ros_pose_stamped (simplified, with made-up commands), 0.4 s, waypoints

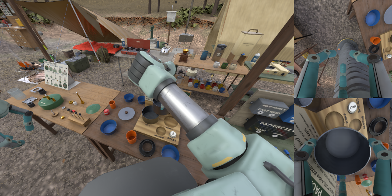R 573 -259 269, -1 0 -100, -9 100 0, 138, tips 0 -78 147, 67 37 147, -67 36 147. L 353 332 463, 0 0 -100, 86 -50 0, 40, tips 0 28 147, 24 -14 147, -24 -14 147. Base. Head -15 42. Camera 108 -19 757, 71 -19 -67, -26 -97 0
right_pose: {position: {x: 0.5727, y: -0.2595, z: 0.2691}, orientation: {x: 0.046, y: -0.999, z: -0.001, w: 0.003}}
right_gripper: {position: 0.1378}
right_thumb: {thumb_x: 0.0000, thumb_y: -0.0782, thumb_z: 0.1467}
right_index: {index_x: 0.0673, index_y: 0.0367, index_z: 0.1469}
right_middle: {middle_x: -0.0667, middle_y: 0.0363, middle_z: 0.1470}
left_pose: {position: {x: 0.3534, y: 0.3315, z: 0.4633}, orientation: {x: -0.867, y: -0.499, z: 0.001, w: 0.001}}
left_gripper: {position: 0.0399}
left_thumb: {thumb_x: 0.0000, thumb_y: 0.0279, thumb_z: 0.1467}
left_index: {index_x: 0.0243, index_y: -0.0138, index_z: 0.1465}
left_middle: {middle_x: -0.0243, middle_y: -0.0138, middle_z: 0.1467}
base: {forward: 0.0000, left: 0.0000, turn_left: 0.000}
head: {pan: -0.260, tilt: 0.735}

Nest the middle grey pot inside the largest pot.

right_pose: {position: {x: 0.6233, y: -0.1958, z: 0.2219}, orientation: {x: 0.046, y: -0.999, z: 0.000, w: -0.001}}
right_gripper: {position: 0.1238}
right_thumb: {thumb_x: 0.0010, thumb_y: -0.0661, thumb_z: 0.1497}
right_index: {index_x: 0.0512, index_y: 0.0268, index_z: 0.1506}
right_middle: {middle_x: -0.0541, middle_y: 0.0276, middle_z: 0.1500}
left_pose: {position: {x: 0.3532, y: 0.3308, z: 0.4636}, orientation: {x: -0.867, y: -0.498, z: 0.002, w: 0.000}}
left_gripper: {position: 0.0404}
left_thumb: {thumb_x: 0.0000, thumb_y: 0.0275, thumb_z: 0.1467}
left_index: {index_x: 0.0243, index_y: -0.0143, index_z: 0.1471}
left_middle: {middle_x: -0.0245, middle_y: -0.0140, middle_z: 0.1471}
base: {forward: 0.0001, left: -0.0001, turn_left: 0.000}
